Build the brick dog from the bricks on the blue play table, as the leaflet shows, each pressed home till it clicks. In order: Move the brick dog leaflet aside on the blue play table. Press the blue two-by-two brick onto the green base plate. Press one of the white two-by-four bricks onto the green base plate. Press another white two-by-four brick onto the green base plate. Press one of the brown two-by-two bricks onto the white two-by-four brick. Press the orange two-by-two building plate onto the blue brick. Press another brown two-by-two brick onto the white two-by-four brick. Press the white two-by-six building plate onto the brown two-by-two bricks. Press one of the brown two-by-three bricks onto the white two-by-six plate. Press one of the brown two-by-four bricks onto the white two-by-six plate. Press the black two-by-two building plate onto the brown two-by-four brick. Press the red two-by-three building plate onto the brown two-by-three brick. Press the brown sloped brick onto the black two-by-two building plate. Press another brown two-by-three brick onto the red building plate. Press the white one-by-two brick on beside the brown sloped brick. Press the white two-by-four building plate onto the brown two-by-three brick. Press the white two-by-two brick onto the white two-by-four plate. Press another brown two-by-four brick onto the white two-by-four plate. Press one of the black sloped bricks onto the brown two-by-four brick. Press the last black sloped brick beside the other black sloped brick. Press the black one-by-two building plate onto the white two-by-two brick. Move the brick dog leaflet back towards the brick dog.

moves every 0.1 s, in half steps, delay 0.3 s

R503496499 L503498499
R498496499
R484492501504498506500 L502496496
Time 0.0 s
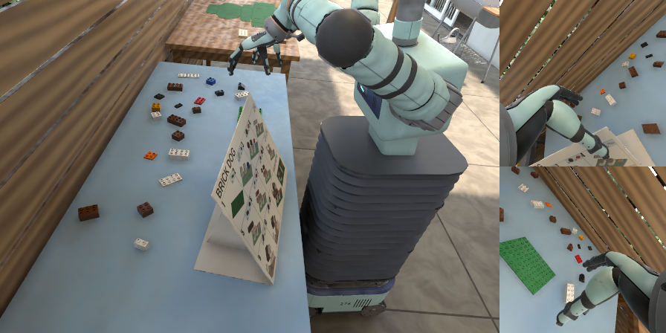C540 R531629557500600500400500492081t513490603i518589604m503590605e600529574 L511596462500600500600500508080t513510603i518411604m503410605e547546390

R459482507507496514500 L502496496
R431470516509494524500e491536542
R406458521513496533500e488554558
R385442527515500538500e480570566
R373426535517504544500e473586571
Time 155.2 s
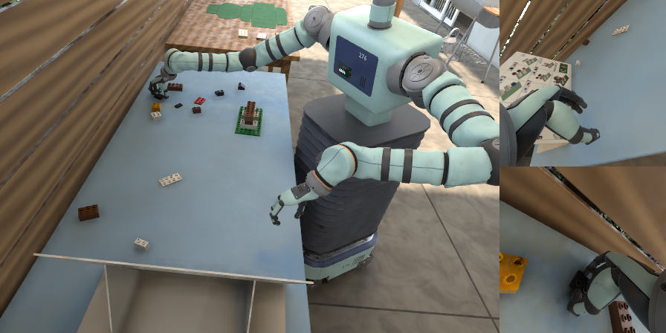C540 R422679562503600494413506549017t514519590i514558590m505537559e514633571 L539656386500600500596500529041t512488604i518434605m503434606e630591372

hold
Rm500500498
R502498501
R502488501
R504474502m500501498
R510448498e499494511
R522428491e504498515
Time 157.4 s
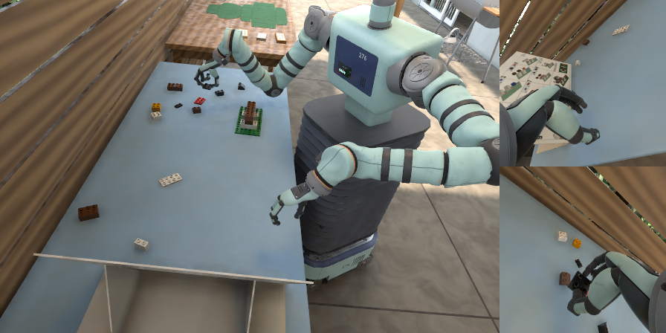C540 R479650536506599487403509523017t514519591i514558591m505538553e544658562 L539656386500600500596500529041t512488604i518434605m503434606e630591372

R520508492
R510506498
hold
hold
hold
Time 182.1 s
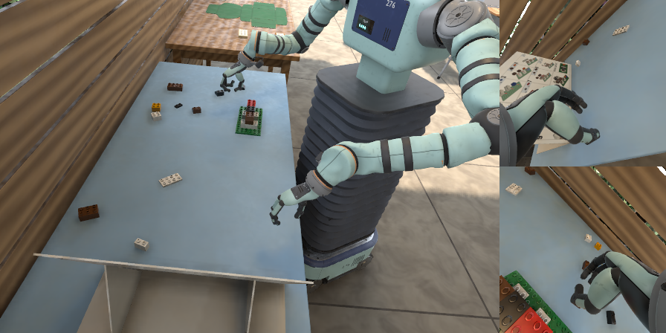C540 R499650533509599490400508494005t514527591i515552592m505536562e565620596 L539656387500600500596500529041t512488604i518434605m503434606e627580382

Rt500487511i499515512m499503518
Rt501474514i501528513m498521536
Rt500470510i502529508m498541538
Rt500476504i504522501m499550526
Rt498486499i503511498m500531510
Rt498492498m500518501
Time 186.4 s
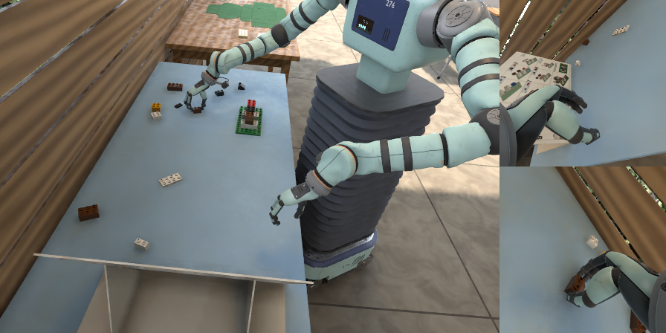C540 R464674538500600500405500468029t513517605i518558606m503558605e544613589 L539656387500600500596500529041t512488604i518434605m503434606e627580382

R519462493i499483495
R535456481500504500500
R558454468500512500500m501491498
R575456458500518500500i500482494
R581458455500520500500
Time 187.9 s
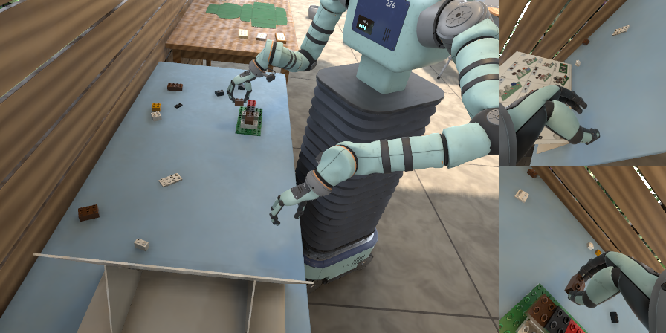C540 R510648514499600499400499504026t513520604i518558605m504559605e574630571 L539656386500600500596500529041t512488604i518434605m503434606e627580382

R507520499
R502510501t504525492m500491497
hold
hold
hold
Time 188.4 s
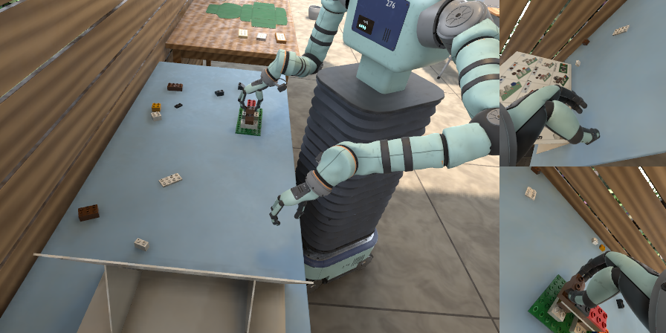C540 R516654510500600500400500507026t513520604i518558605m504559605e576630571 L539656387500600500596500529041t512488604i518434605m503434606e627580382

hold
R501498507500502500500
R502498510
R503500508500502500500
R501502507
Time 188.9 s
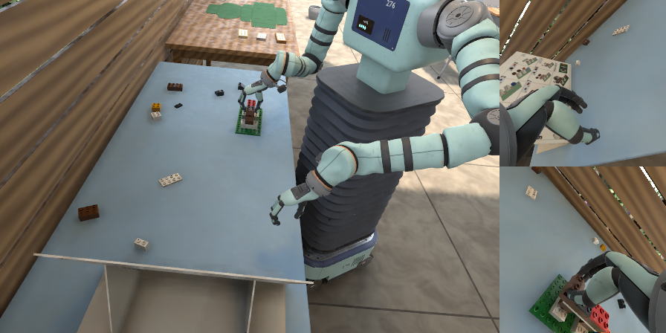C540 R516654510500600500400500508026t514520604i518558605m504558605e576630571 L539656386500600500596500529041t512488604i518434605m503434606e627580382

R500502504499502502500
R501502503
R502502501
R501502503
R501500503
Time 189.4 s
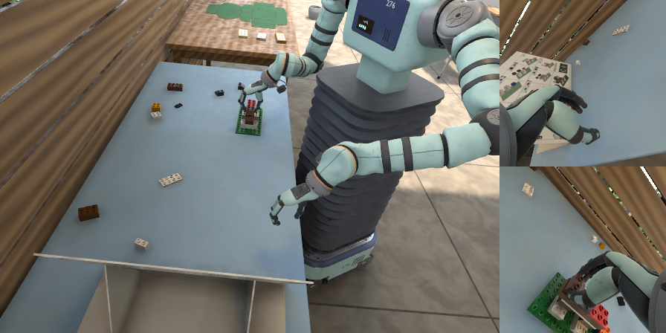C540 R516655511499600500400499509026t514520604i518558605m504558605e577630572 L539656386500600500596500529041t512488604i518434605m503434606e627580382

hold
hold
R501496503
R501494503
R501494503500498500500
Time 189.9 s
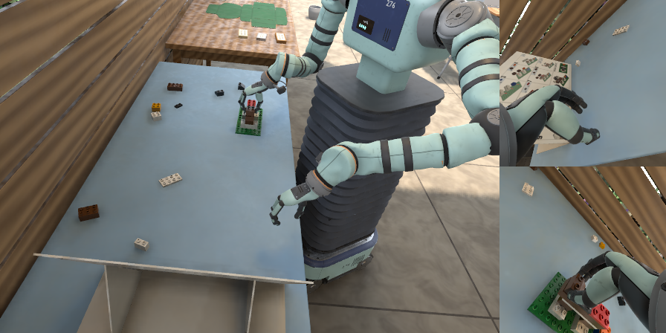C540 R516655511499600500400499509026t514520604i518558605m504558605e577630572 L539656387500600500596500529041t512488604i518434605m503434606e627580382

R501496503500494500500
R501500503
R501502503
hold
hold
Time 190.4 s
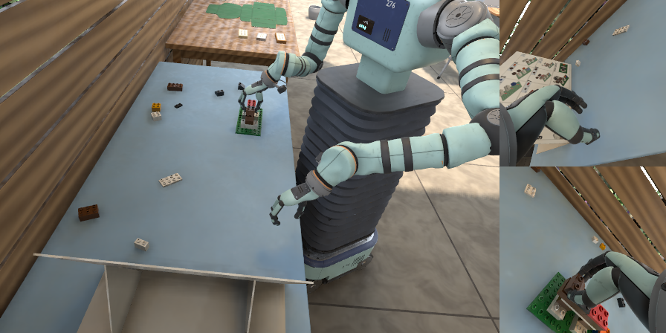C540 R516655512499600500400499506026t514520604i518558605m504558605e577630573 L539656387500600500596500529041t512488604i518434605m503434606e627580382

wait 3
R499500502
hold
hold
R501502503t502527490m500490496
R501506503t502528490i499481494
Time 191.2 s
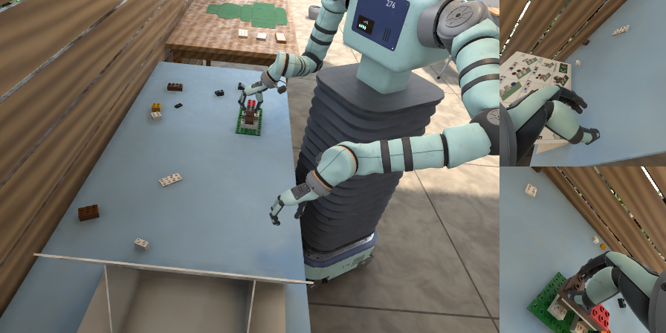C540 R516655512499600500400499506026t514520604i518558605m504558605e576630573 L539656386500600500596500529041t512488604i518434605m503434606e627580382

R501510503
R501514503t502529489
R501516503
R501514503
hold
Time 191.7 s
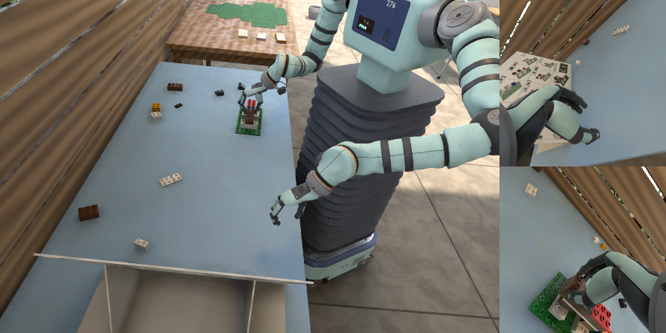C540 R516656512499600500400499506026t514519604i519557605m504558605e576630574 L539656386500600500596500529041t512488604i518434605m503434606e627580382

hold
R501504503e495498506
R500496504t501522493i499485495m500493498
Rt500508499i499495499m500497500
R501498503t500499500i500501500m500501500
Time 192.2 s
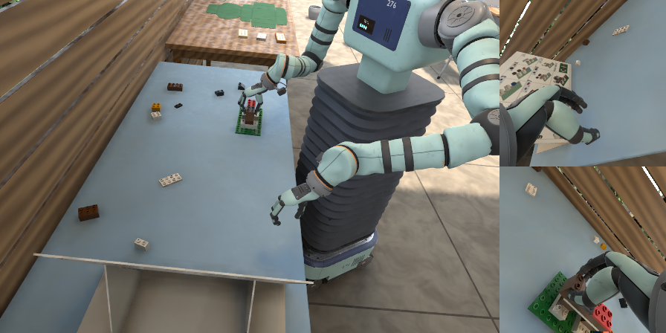C540 R516656512499600500400499506026t514520604i519558605m504558604e576630574 L539656386500600500596500529041t512488604i518434605m503434606e627580382

Rt500499500
Rt500499500i500502500m500502500
Rt500498500i500502500m500502500
Rt500495500i500506500m500506500
Rt499494500i500507500m500507500
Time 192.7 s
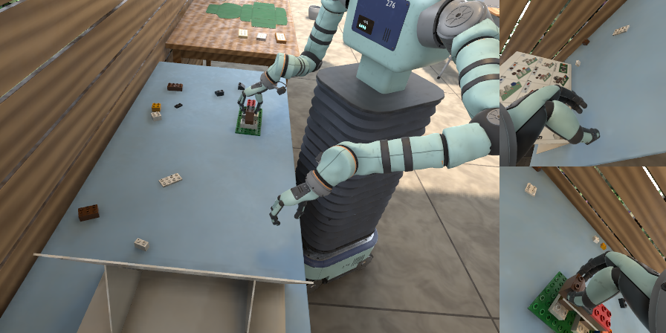C540 R516656512499600500400499506031t514517604i519560606m504560605e576630574 L539656387500600500596500529041t512488604i518434605m503434606e627580382

Rt499496500i499505500m500505500
hold
R501496503 L502496501t500503500i500498500m500497500
R502486501 L508494493500498500500t500508500i500492500m500492500
R499472502 L516492481500494500500t500510500i500490500m500490500
R492456507 L525492466500486500500
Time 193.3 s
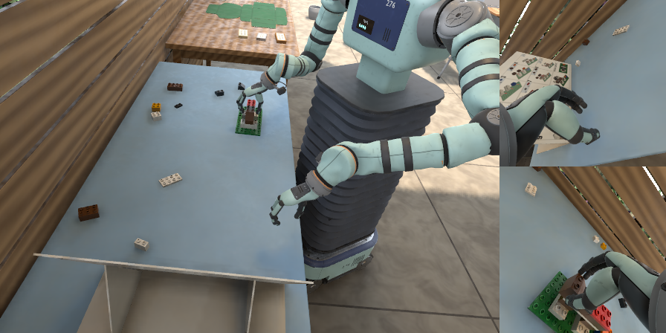C540 R516656512499600500400500506042t513512605i518566606m504567605e576630574 L539656386500600500596500529041t512488604i518433605m503434606e627580382

R483448516500498500500 L534490452500478500500
R459460534500490500500e467492518 L541488442500472500500
R437478550500484500500e445482549 L542490440500472500500
R422494561500480500500e440472571 L536490448498476499500
R419506563500478500500e442460581 L528492460498480499500
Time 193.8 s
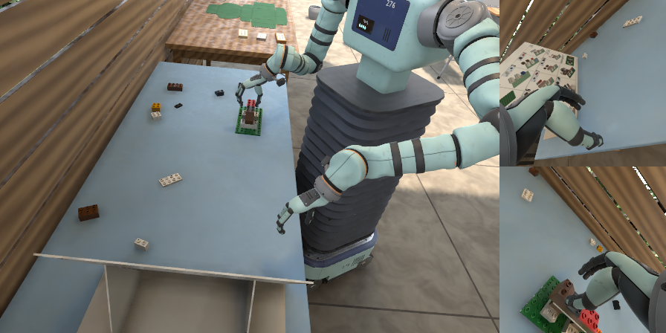C540 R513647514500600499400500505042t513512605i518566606m504567605e573630573 L545654377500600501591500541061t512497604i518424605m503424606e634577380

R419510563500476500500e447454579 L520494472
R418512565500476500500 L515496483499496502500
R421514564497476501500 L508498493
R419512563497474501500
R419514563499474502500 L502496501
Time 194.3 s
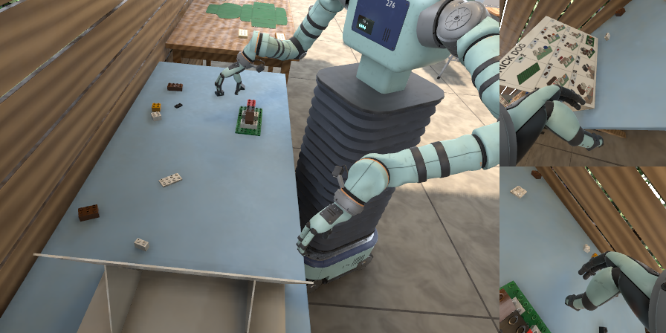C540 R491648530500600500401501484042t513512605i518566606m504567605e558619592 L553653365500600501583500556061t512498604i518423605m503424606e639574380

R419514563499476502500
R422514562499478502500
R428512559499480502500
R438510550499486502500
R450508540499492502500
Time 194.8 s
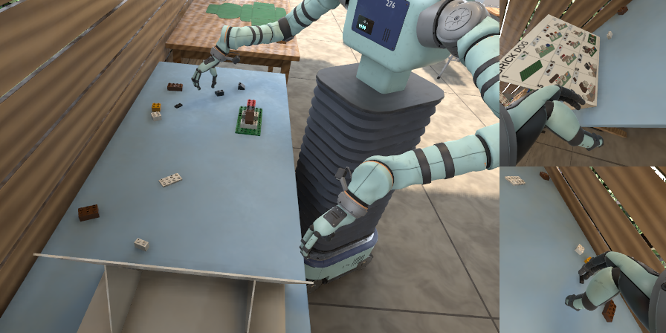C540 R468652546501600500408500461042t513512605i518566606m504567605e546606602 L554653365499600500583500556061t512498604i518423605m503424606e639574380

R467506527
R483504516
R494502508502500501500
hold
hold
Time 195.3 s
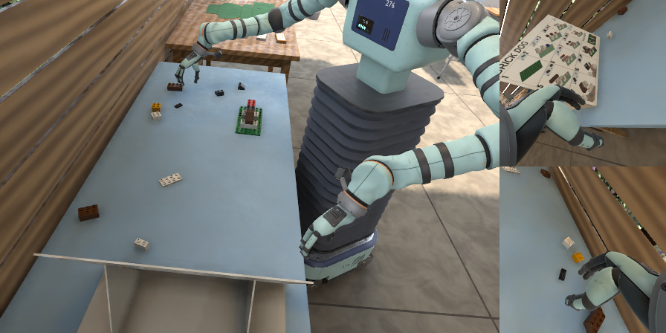C540 R454655556500600499412500453042t513512605i518566606m504567605e539602600 L554653365499600500583500556061t512498604i518423605m503424606e639574380

hold
hold
R503496499
R504496497 L503498499
hold
hold
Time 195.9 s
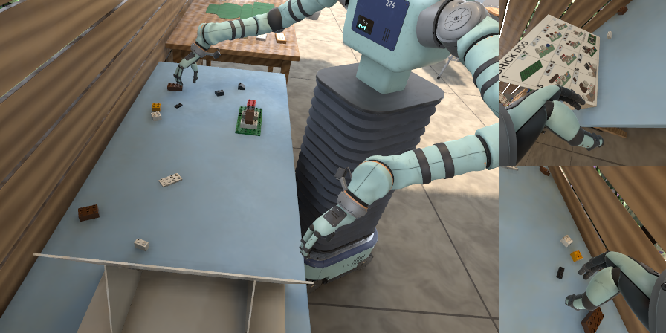C540 R453655557500600500412500453042t513512605i518566606m504567605e539602600 L554653365499600500583500556061t512498604i518423605m503424606e639574380

hold
B500500497
B501502490
B502504479
L500498500 B502506467
B503508456
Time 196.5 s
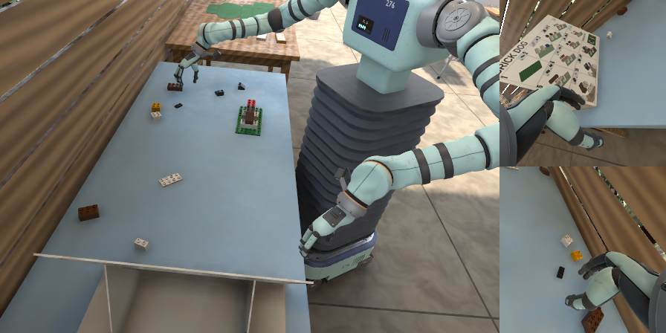C540 R454655559500600500411500454042t513512605i518566606m504567605e540602601 L552653365499600500583500555061t512498604i518423605m503424606e638574379

B504509447
B504511439
B505512433
B506513428
B506513424
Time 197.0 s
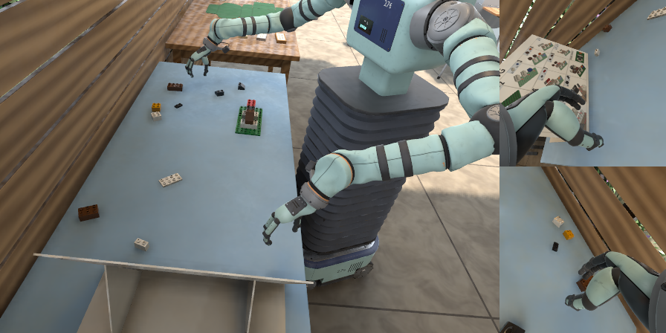C540 R465655582500600500405500470042t513512605i518566606m504567605e558602608 L528653375500600500592500540061t512498604i518423605m503424606e614574373

B506514422
B506514423
B505513426
B505512431
B505511436
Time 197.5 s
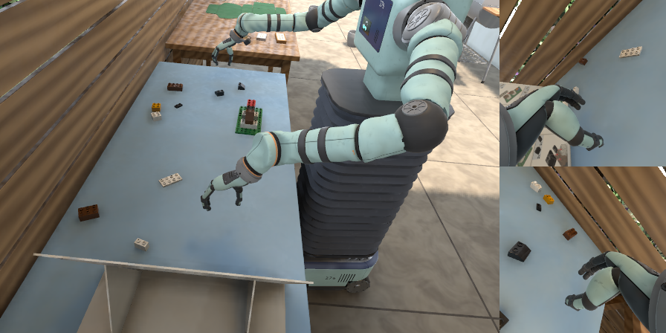C540 R492655615500600500400500499042t513512605i518566606m504567605e588602614 L492653398500600501599500512061t512498604i518423605m503424606e575574372

B504510443
B503509452
B503507463
B502505473
B501502484
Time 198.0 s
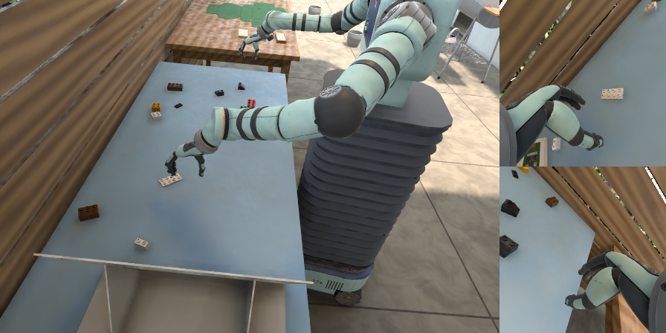C540 R519655635500600500402500522042t513512605i518566606m504567605e613602612 L470653424500600501599500489061t512498604i518423605m503424606e545574380

hold
hold
hold
hold
hold
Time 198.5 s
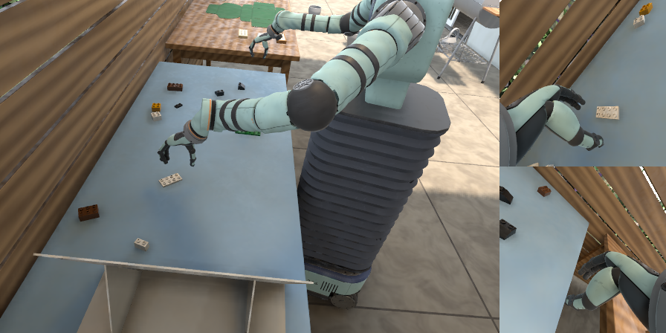C540 R526655639500600500404500527042t513512605i518566606m504567605e618602611 L466653431500600501599500483061t512498604i518423605m503424606e538574383

hold
hold
R503496499e501504503 L502494501e498502499
Re502508505 Le497504496
R502496501e503512508 Le498506495
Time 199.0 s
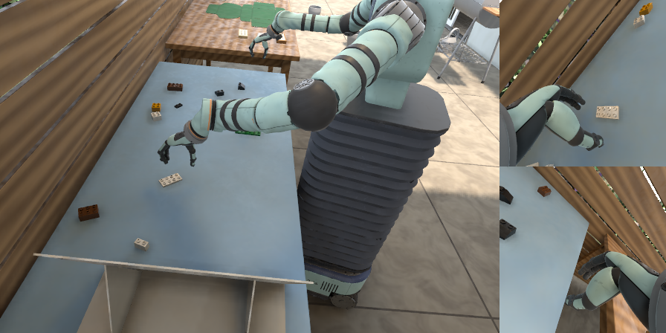C540 R526655639500600500404500527042t513512605i518566606m504567605e618602611 L466653431500600501599500483061t512498604i518423605m503424606e538574383

Re502514510 Le498506495
R500494500e504516511 Le496506494
Re504516511 Le497506492
R503494499e505518513 L503494499e497508492
Re505520513 Le497508492
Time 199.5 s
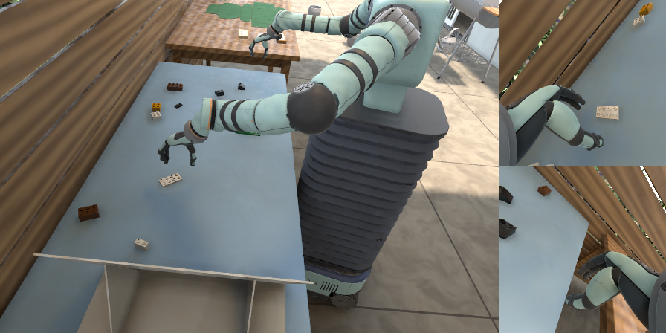C540 R526655639500600500404500527042t513512605i518566606m504567605e619605613 L466653431500600501599500484061t512498604i518423605m503424606e537576381

Re504520515 Le497510492
Re503520517 Le497510492
Re503522517 Le496510494
Re503520517 Le496508494
Re500518518 Le498508495
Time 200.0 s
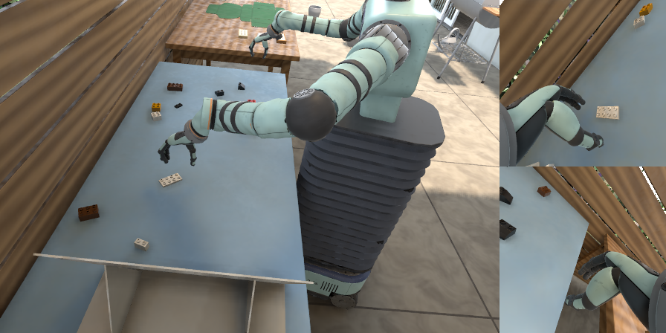C540 R526655639500600500404500527042t513512605i518566606m504567605e621610617 L466653431500600501599500483061t512498604i518423605m503424606e537578378

Re500518518 Le498510495
Re500518518 Le497510496
Re500516518 Le499508497
Re499516517 Le499508497
Re499516515 Le500510500
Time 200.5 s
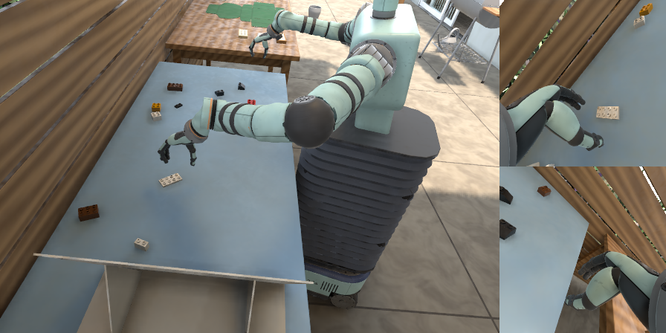C540 R526655639500600500404500527042t513512605i518566606m504567605e622615622 L466653431500600500599500484061t512498604i518423605m503424606e537580377

Re499514515 Le502508501
Re498514514 Le502508501
Re498514514 Le503508504
Re498514514 Le505508504
Re497514512 Le504508506
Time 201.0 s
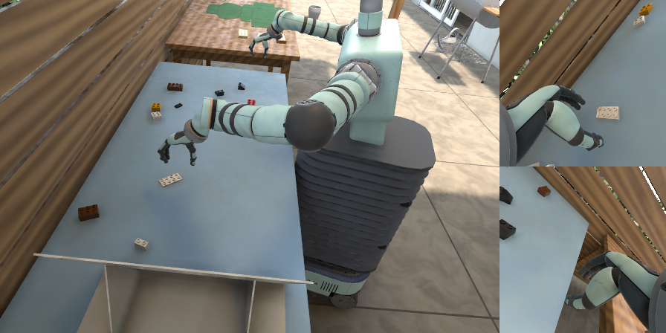C540 R526655639500600500404500527042t513512605i518566606m504567605e622619626 L466652431500600501599500483061t512498604i518423605m503424606e538582376

R503498499e496512509 L501498498e504508506
R503498499e495510506 Le502508505
Re496510505 L503500499e500508504
R503500499e496508505 L503500499e498508504
Re494508504 L503502499e498508504
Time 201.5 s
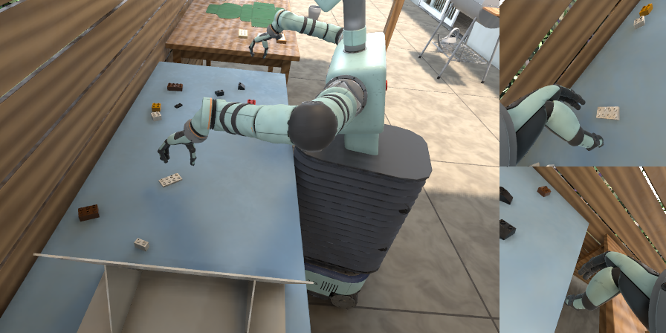C540 R526655639500600500404500527042t513512605i518566606m504567605e622623629 L466652431500600501599500484061t512498604i518423605m503424606e540583378

hold
hold
hold
hold
hold
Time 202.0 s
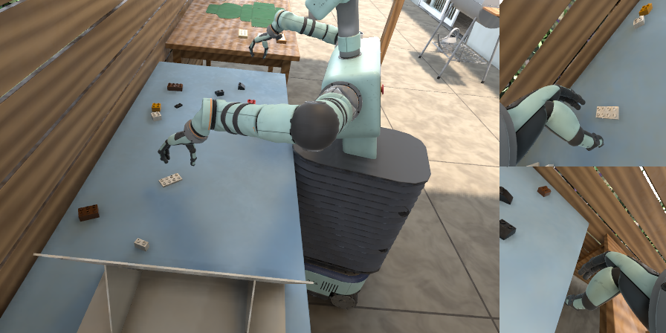C540 R526655639500600500404500527042t513512605i518566606m504567605e622624629 L466652431500600501599500483061t512498604i518423605m503424606e540583379

L494494495
L483488490500498500500
L464490478500494500500
L443496466500488500500
L429504458500480500500
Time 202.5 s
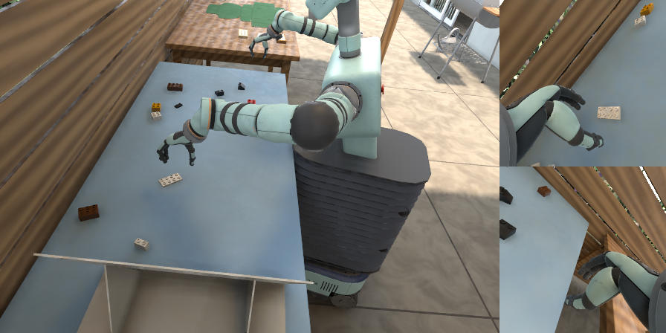C540 R526655639500600500404500527042t513512605i518566606m504567605e622624629 L464651430500600501599500484061t512498604i518423605m503424606e540583379

L420508453499476502500
L419510452499474502500
L419510451497472501500
L419510451497472501500
L419510452499472502500
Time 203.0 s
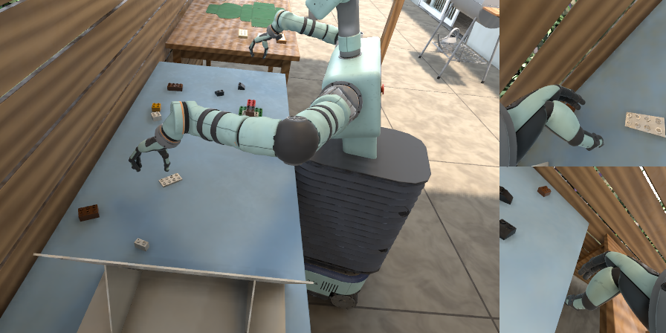C540 R526655639500600500404500527042t513512605i518566606m504567605e622624629 L445653419501600501600499502061t512498604i518423605m503424606e530595379

L419512452498472504500
L419514452496472503500
L423520457497474501500
L432528461499478502500
L448534469498486504500
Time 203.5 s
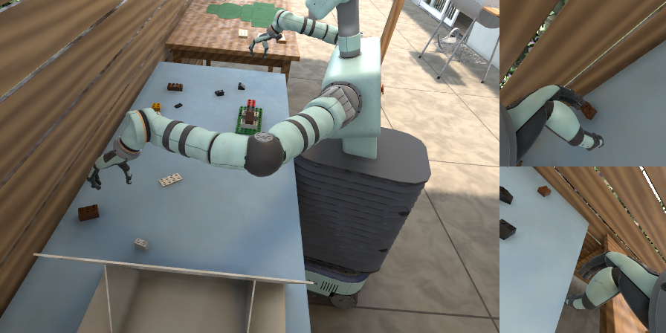C540 R526655639500600500404500527042t513512605i518566606m504567605e622624629 L422656405501600501596499528061t512498604i518423605m503424606e516610388

L467534480496492503500
L483526490
L495518496
L501508498
hold
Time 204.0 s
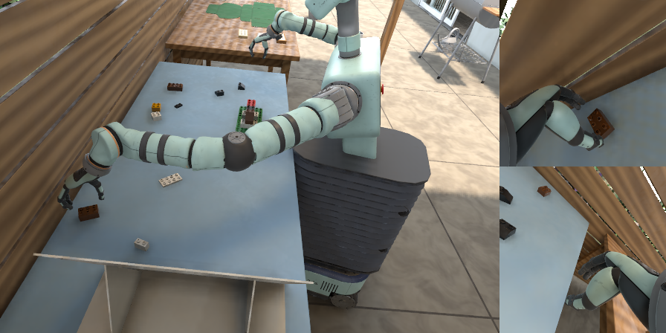C540 R526655639500600500404500527042t513512605i518566606m504567605e622624629 L409665398501600501592498539061t512498604i518423605m503424606e505618401

hold
hold
hold
L504504500
L504510500
L504516502500498500500
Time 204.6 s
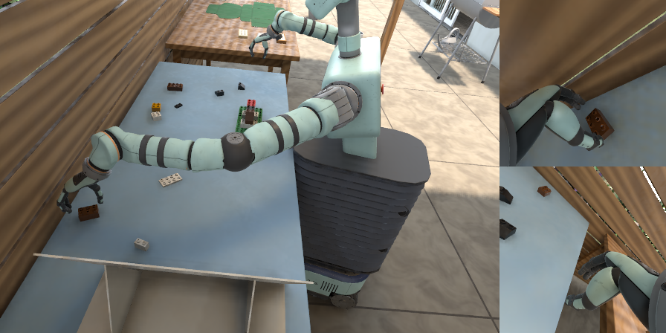C540 R526655639500600500404500527042t513512605i518566606m504567605e622624629 L409667398501600500592499539061t512498604i518423605m503424606e505618401

L504520502
L504518500
L504514500t500496500i500503500m500503500
L504508502t500494500i500505500m500505500
L502504501i500505500
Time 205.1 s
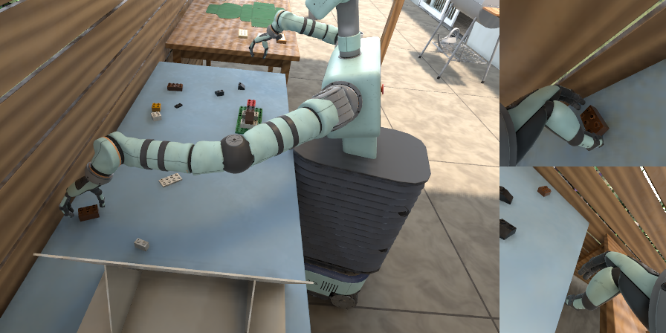C540 R526655639500600500404500527042t513512605i518566606m504567605e622624629 L409672398501600500592499540061t512498604i518423605m503424606e505621402

L503502499t500495500i500505500m500505500
Lt500495500i500505500m500505500
Lt500495500i500505500m500505500
Lt500495500i500505500m500506500
Lt500501500i500502500m500501500
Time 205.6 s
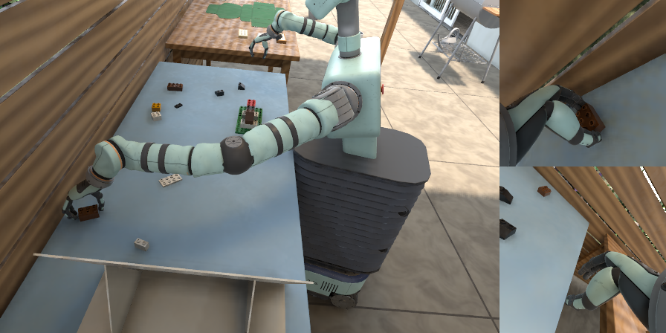C540 R526655639500600500404500527042t513512605i518566606m504567605e622624629 L409674398501600500592499540048t512491604i518430605m503430606e505622402

Lt501491499i500505499m500503499
L503494499t501480497i500511498m501505498
L502484501t502472494i499516497m501508498
L505470503m500508498
L514450513499504502500t502473494i499517497m500511498
L526436525499510502500
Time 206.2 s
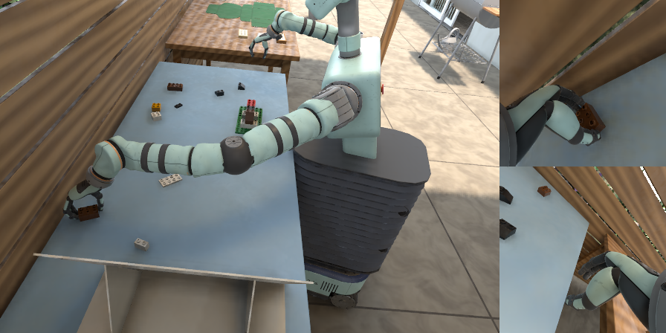C540 R526655639500600500404500527042t513512605i518566606m504567605e622624629 L409673398501600500592499540043t513489604i518433605m503433605e505621402

L540438541502520501500e526464459
L551446555503528499500m500510498e528462460
L556456564501534498500
L557462567501536498500
L559468566501536498500
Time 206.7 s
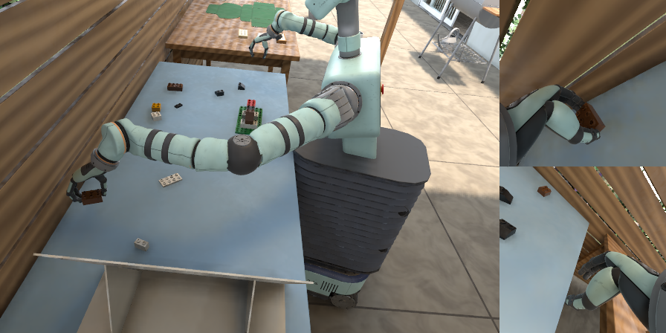C540 R526655639500600500404500527042t513512605i518566606m504567605e622624629 L416660405499600499596501529042t512488604i517434605m503434605e512612392

L561468567503534499500
L560468569504534497500
L559468568502536496500
L558470565501534498500
L556474564503532499500
